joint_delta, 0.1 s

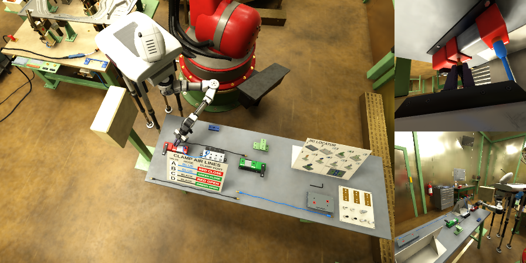R joints -55 87 95 135 -94 -45 12, 574 -231 82, 1 -71 -71, 100 3 -1, 13. Torso joints 593. Base. Camera 1109 -468 1615, -30 26 -92, 69 73 -2

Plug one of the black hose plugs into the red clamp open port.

R501500518497510512503487 T499
